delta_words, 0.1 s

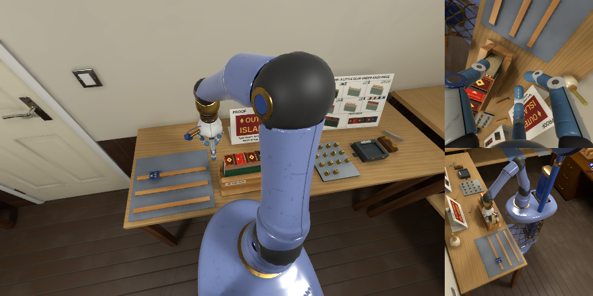R -43 560 426, 1 100 -1, -16 1 99, 51, tips 0 -62 147, 16 10 147, -16 10 147. Base. Head -10 54. Camera 1596, 0 81 59, 100 0 0

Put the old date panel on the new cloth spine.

R left 51 down 19 away 1 tipaway 0t500500500i500500500m500500500 B500500500
